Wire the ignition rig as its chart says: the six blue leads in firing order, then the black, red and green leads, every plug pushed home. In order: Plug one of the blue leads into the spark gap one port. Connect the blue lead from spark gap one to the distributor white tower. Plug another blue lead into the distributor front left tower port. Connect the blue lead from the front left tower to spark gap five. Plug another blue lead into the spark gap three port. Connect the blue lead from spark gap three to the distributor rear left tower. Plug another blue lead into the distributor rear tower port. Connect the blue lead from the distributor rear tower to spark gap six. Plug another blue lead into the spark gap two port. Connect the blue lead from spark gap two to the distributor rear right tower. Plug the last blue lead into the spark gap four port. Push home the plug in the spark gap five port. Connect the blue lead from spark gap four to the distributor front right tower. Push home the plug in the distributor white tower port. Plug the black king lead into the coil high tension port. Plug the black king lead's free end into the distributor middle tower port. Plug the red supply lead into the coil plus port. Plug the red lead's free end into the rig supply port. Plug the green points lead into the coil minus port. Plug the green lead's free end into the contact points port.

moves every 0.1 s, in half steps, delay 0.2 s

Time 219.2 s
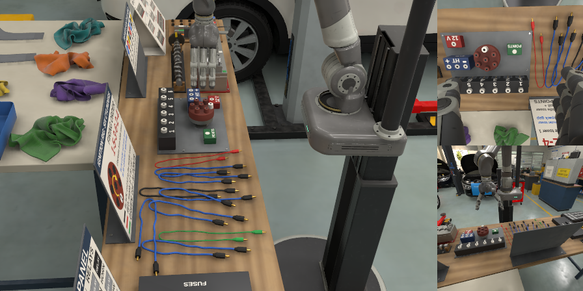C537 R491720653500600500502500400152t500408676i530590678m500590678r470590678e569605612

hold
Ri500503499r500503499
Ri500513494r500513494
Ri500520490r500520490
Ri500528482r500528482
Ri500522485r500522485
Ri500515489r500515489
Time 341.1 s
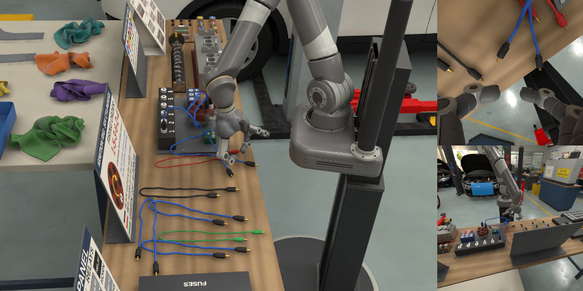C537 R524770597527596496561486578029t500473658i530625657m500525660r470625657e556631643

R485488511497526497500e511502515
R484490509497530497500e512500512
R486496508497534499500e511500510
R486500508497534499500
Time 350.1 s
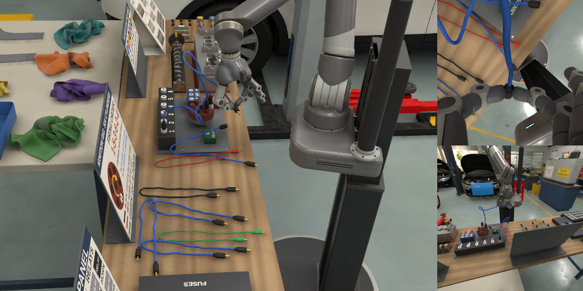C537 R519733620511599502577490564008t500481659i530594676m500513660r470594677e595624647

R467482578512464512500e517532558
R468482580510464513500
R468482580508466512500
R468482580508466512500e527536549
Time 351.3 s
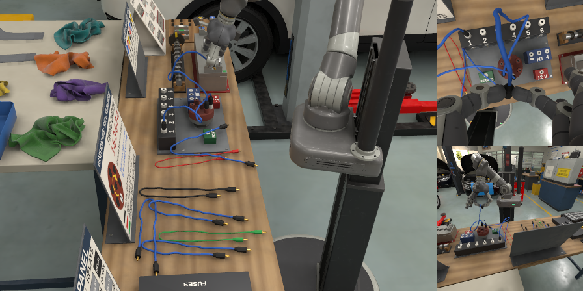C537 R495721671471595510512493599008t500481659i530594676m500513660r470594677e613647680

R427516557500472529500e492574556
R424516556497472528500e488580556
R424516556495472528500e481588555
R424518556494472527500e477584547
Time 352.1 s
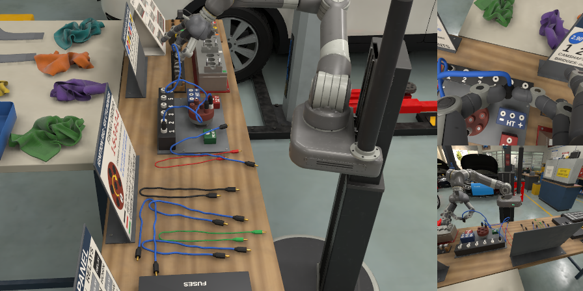C537 R463728695437577485471495596008t500481659i530594676m500513660r470594677e606680702

R470584496487472525500e484636523
R475590489488476523500e487634515
R482588488488480518500e490618502
R487578490490486513500e488592497
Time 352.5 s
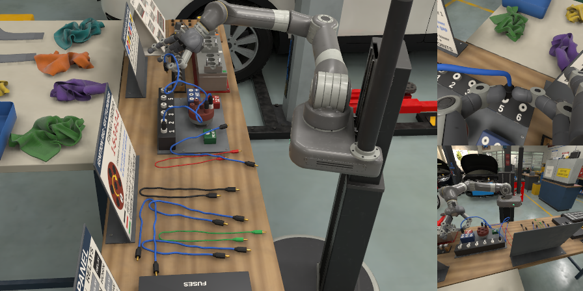C537 R454743696430563465452496588008t500481659i530594676m500513660r470594677e601706709

R493564494494494507500e496558495
R499548498e497532497
R503528501500500500500t500516489m500476484
R502514499t500513491i500498501m500480488r500498500
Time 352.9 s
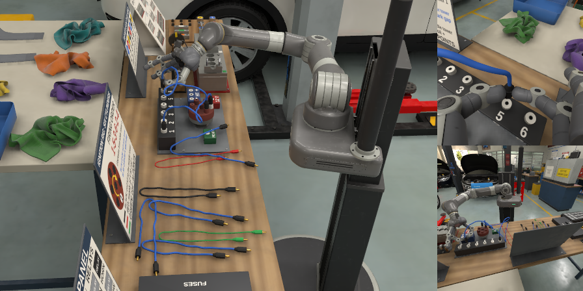C537 R452759695429554455445496583008t500481659i530594676m500513660r470594677e598726709

R500506500t500510494i500496502m500486492r500496501
Rt500508495i500498501m500488494r500498501
Rr500501500
Ri500502499
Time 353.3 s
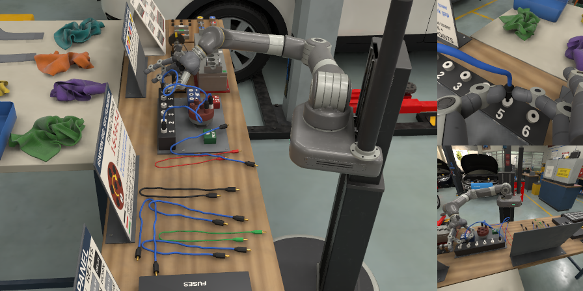C537 R452762695429555455445496583008t500481659i530592678m500513661r470591677e598729708

R500500500
R500504500499500503500i500502499r500502499
R500508500500500504500
R500510500499500503500
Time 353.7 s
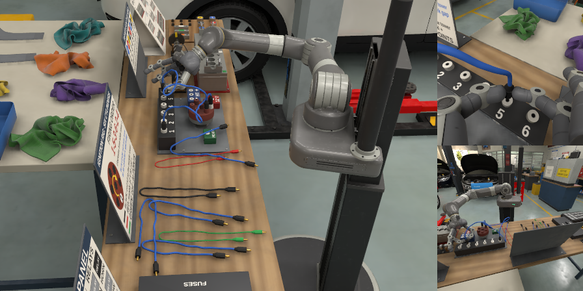C537 R452762695429554456445496583008t500481659i530593677m500513661r470593677e598729708

R500510500
R500510500
R500510500
R500510500
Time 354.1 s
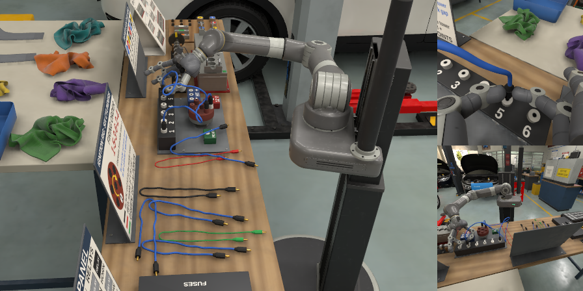C537 R452764695428553455445496583008t500481659i530594677m500513661r470594676e599731708

R500510500
hold
Rm500487493
Rt500510494m500484491
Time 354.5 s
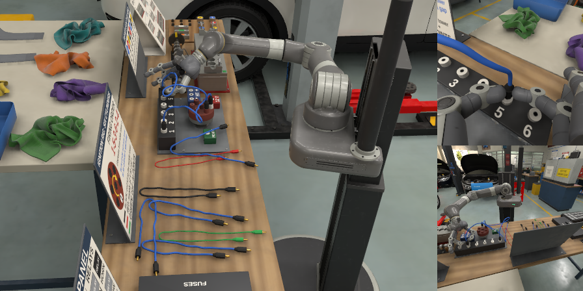C537 R452766695428553455445496583008t500481658i530594677m500513661r470594676e599732708

Rt500512493m500482489
R499504498t500514492m500479487
R499508498t500515490m500477485
R499514498t500516489m500475483
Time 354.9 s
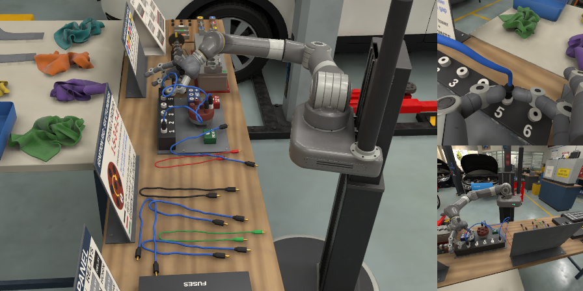C537 R452766695428553455445496583008t500481658i530594677m500513661r470594676e599732708

R499518498
R499518498
R499520498
R499522498
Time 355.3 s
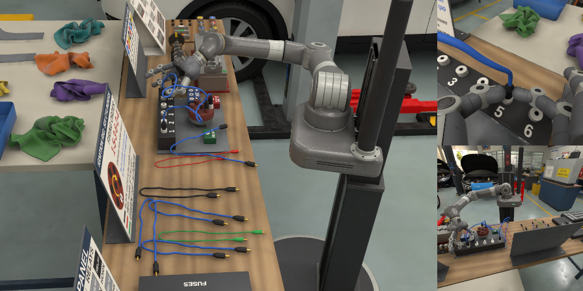C537 R452768695428553455445495583008t500482658i530594677m500513661r470594676e599733708

R499522498
hold
R499512498
R499508498
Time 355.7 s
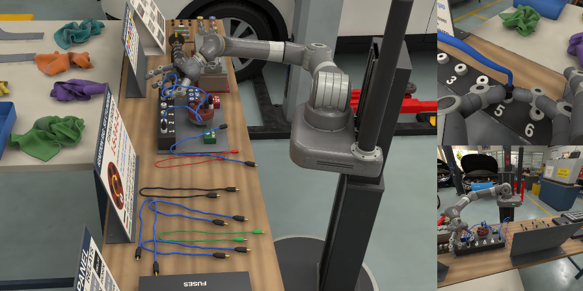C537 R452769695428552455445495583008t500482658i530594677m500513660r470594676e599734707

R499504498e497506499
R499500498
hold
hold
Rt500512493m500481489
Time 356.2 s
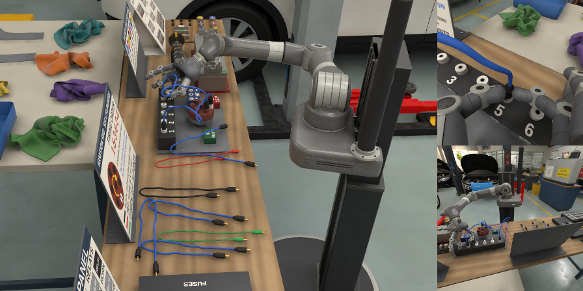C537 R452769695428553455445496583008t500482658i530594677m500513661r470594676e599734707

Rt500503498m500494497
Rt500499500m500501500
Rt500497500m500502500
Rt500496500m500504500
Rt500495500i500502499m500506500r500502499
R497500499t500488501i500516492m500515500r500515492
Rt500483503i500520489m500521501r500517491
Rt500486501i500520488m500516501r500517490
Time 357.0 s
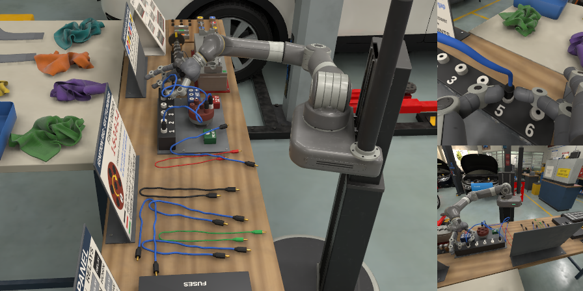C537 R452769695428553455445496583015t500478658i530594677m500517660r470594676e599734707

Ri500514490r500516489
Ri500512491r500514490
Ri500509493r500511492
hold
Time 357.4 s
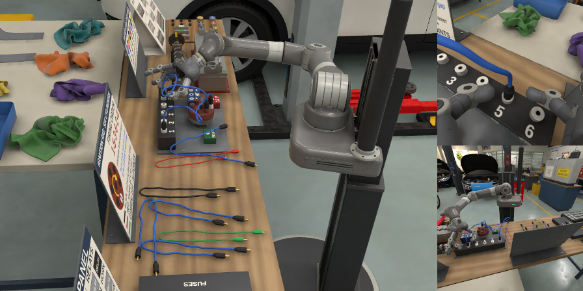C537 R452769695428553455445496583048t500464660i530616665m500535661r470614666e599734707

R503494501r500502498
R505488502i500501499
R511476506r500503498
R518466512
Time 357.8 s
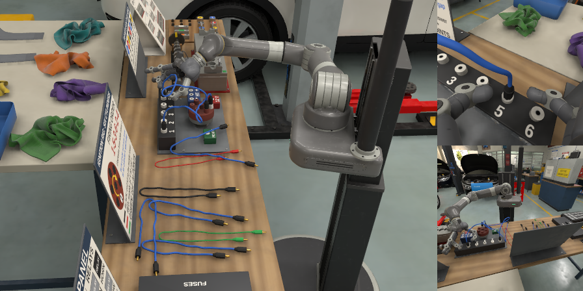C537 R452769695428553455445496583050t500462659i530623658m500535661r470623659e599734707

R531456519i500502498r500502498
R539448524r500501499
R549444531e539480498
R555444535
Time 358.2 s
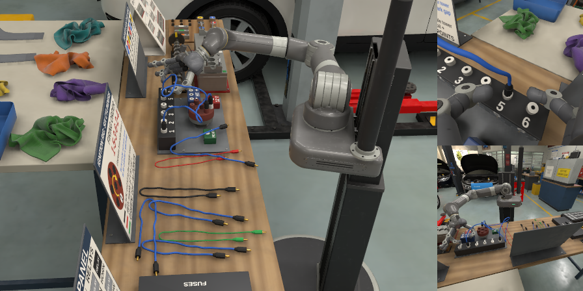C537 R456762697428553455445496583050t500462659i530623658m500536661r470624657e603730708

R558446536500498500500
R557448534
R543462527
R525476517
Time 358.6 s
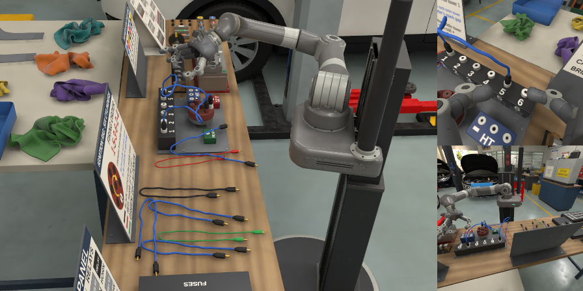C537 R468749705428553455445495583050t500462659i530623659m500536661r470625657e612724707

R510490507
hold
R500500500
R500500500
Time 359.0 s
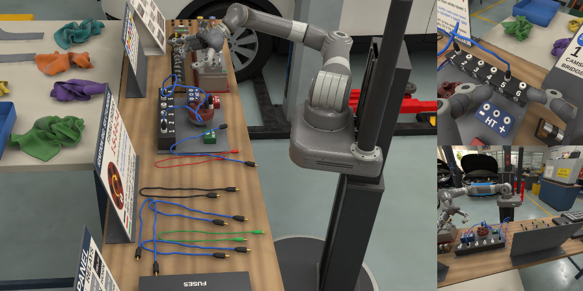C537 R474743709428553455445495583050t500462659i530623659m500536661r470625657e616720707

hold
Re506474499
hold
hold
hold
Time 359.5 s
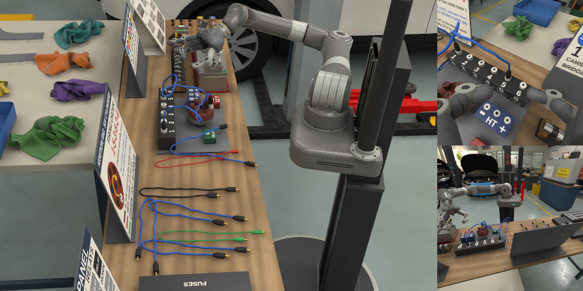C537 R475744709428553455445496583050t500462659i530623659m500536661r470625657e617718707

hold
hold
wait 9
Re500368491
Re474248472
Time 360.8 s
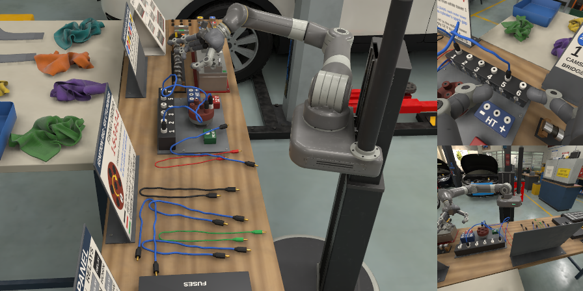C537 R475743709428553455445495583050t500462659i530623659m500536661r470625657e617717707

Re426206439
Re366194402
Re360232398
R504478544e375288403
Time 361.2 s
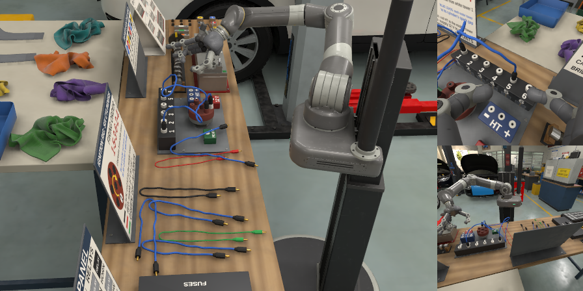C537 R474746704431553450440498580050t500462659i530623659m500536661r470625657e614693705

Re393342412
Re413392429
Re437444454
R498500501e450472472
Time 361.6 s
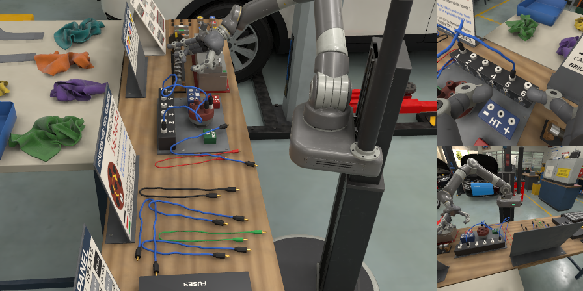C537 R475744708429553454444496582050t500462659i530623659m500536661r470625657e595659692

Re454478475
Re454480475
Re454482475
Re457486478
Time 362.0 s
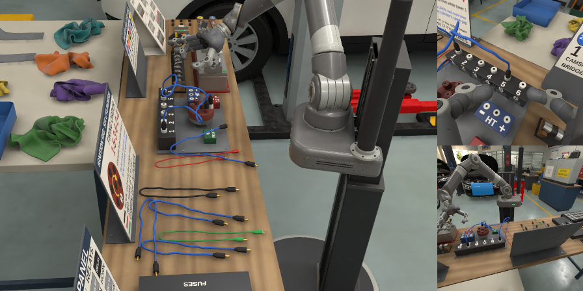C537 R475743709428553455445495583050t500462659i530623659m500536661r470625657e583650684

R500500500
hold
hold
hold
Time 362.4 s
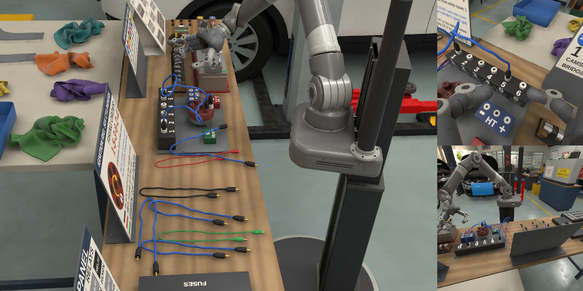C537 R475743709428553455445495583050t500462659i530623659m500536661r470625657e575647679

hold
R502492486501504497500t500506499i500502498m500494499
R505484472505508491500t500501500m500499500
R508470450509514485500t500505499i500500499m500493498r500497503
R510460434512520482500t500501499i500503497m500496499r500501500
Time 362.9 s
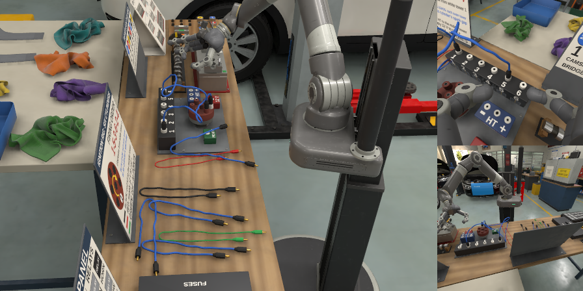C537 R475743708428553456445496584049t500463659i530623659m500535661r470625657e575646678

R513454426512522477500t500509499i500503497m500494499
R516454423511522475500m500495500r500501499
R518460422511522475500t500506500m500496500
R522466418510522474500t500502498m500495498r500499500
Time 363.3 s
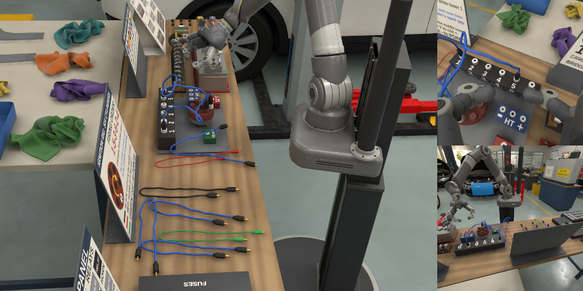C537 R477735695431566470457496590039t500467658i530620661m500529660r470624657e576630657

R530476416507524473500t500498500m500499500r500501499
R538486415507524471500t500500499m500496499
R540494414507524471500t500505498i500501499m500490496r500500499
R540498414504524470500t500501500i500504496m500500501r500503497
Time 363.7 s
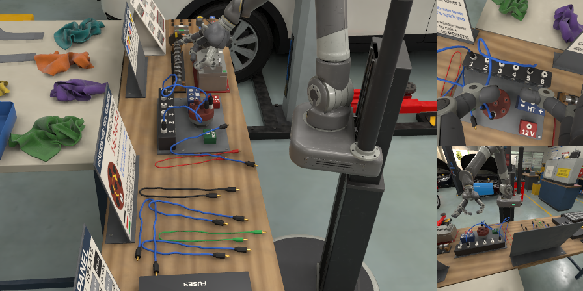C537 R483728678441579487474496596029t500472657i530620661m500524659r470621660e582619628

R543500415501522469500t500501501i500503497r500504496
R541500416501522469500i500503497m500506503r500505496e528502430
R542500418501524469500r500505496
R545504419499524470500i500503497r500505496
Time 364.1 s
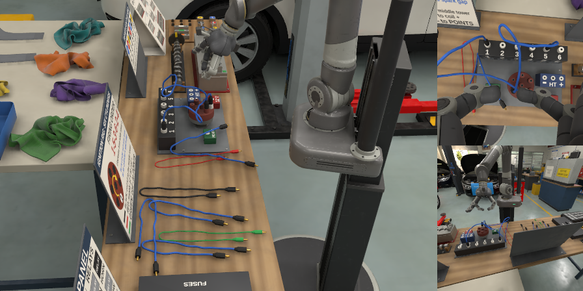C537 R493728659458591500492496600024t500474657i530619662m500521659r470620661e592617609

R545516425497524469500i500503497r500502498
R546530436494524468500i500503497
R546546446492524468500
R549558452491524471500i500505496
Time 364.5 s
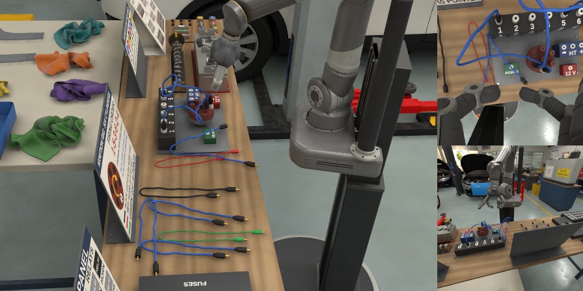C537 R503729642478597507510496599027t500473658i530617664m500524660r470624657e597619596

R550564456491524471500i500506495
R550566456491524471500
R548566456490524472500i500505496
R549564458488524473500i500505496
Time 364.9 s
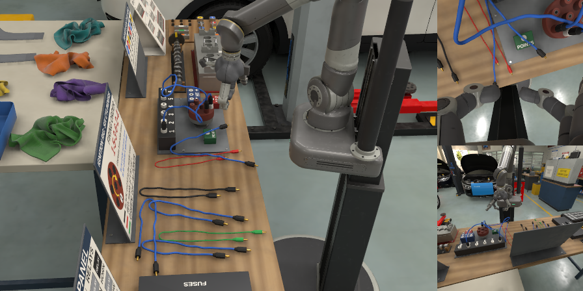C537 R514741631501600504528496596028t500473658i530618663m500524660r470625657e592618601

R549564458486524473500i500505496
R551566457485524476500i500503497
R545564464487522480500
R537562470490518483500i500502498e443530587
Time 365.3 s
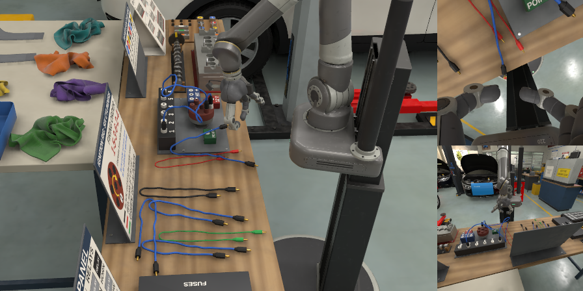C537 R526756621522597493545496589028t500473658i530622659m500524660r470625657e581619620

R524552480492512488500
R511536491
R505518496
R501506497500500500500
